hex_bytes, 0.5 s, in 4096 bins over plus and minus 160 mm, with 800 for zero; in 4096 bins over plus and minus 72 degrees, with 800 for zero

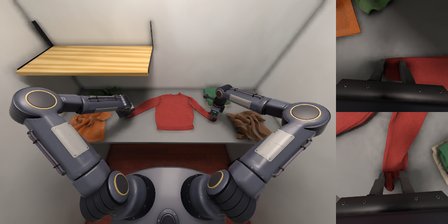R 309 639 463, 0 100 0, 50 0 87, 33. L -299 649 485, -27 90 34, 78 0 62, 35. Base. Head 0 52. Camera 1468, 0 79 61, 100 0 0

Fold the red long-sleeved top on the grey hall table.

7FE7FC84B800800800C957E582C8367FF8037FFC6E800800800800800
